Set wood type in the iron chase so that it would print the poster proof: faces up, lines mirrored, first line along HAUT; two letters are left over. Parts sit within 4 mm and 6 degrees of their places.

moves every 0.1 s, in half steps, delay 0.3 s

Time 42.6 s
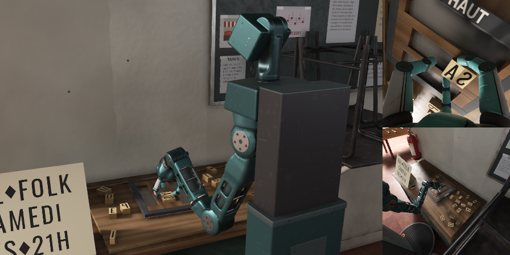C517 R473681635488594532531534411053t500467652i530517653m469518652e521671560

Ri503502500
hold
Ri503502501
hold
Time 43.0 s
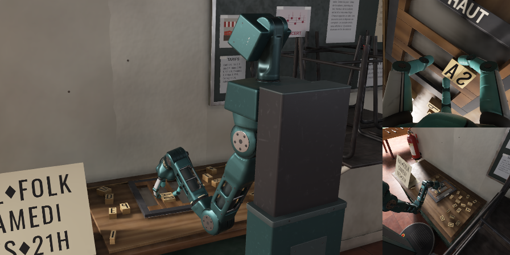C517 R473681635488594532532534411059t500462653i532519652m467519652e521671560

R500498500
R500488500
R502476501
R510472506497504500500i499500500
R527476512493508505500t500497500i501501500m498501500
R552484522487514510500t500495500i502501500m496502500
R577492530480522512500
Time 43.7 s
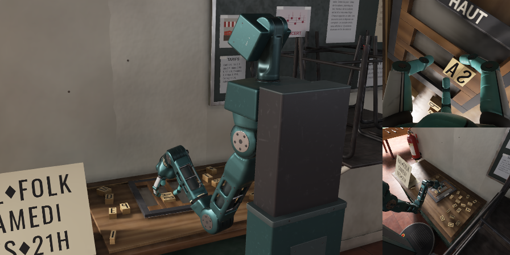C517 R473678635488594532531534411061t500462653i535520653m467519652e520670561

R596494538474528515500
R608496543473530517500
R613498542473532517500
R615500544473532517500
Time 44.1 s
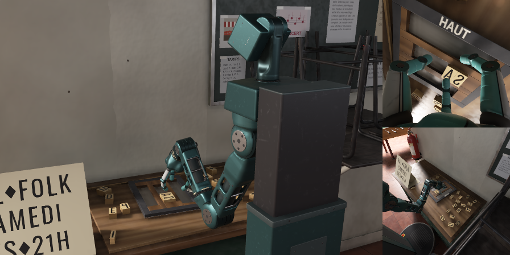C517 R484675639485596524520527406067t500458653i536521653m464521652e522669567

R615500544473530517500
R612502544473530514500
R602502540474528512500
R587502533478524510500
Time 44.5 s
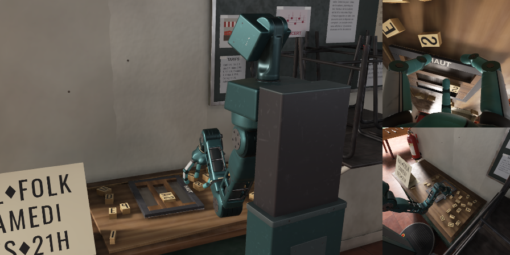C517 R508674648476597509495507400068t500457653i536521653m463521652e532665579

R562502523485516506500
R538500514492510504500
R516500506
hold
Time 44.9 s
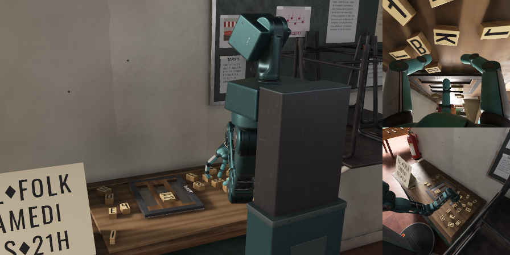C517 R529675656467594495475486404068t500457653i536521653m463521652e544658589

R500500500
hold
hold
R500512500
